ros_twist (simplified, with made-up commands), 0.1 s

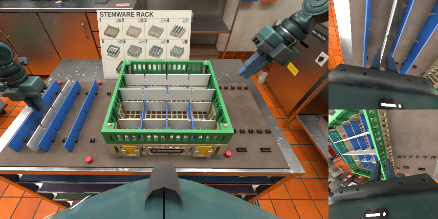R 519 -245 214, 1 50 -86, -1 -86 -50, 15. L 482 425 93, 0 0 -100, -1 -100 0, 15. Base. Head 0 48. Camera 108 0 504, 67 0 -74, 0 -100 0

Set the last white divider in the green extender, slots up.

right_twist: {linear: {x: 0.000, y: 0.000, z: 0.000}, angular: {x: 0.00, y: 0.00, z: 0.00}}
right_gripper: {position: 0.015}
left_twist: {linear: {x: 0.001, y: 0.003, z: -0.018}, angular: {x: 0.00, y: 0.00, z: 0.00}}
left_gripper: {position: 0.015}
cmd_vel: {linear: {x: 0.000, y: 0.000}, angular: {z: 0.00}}
head: {pan: 0.00, tilt: 0.00}
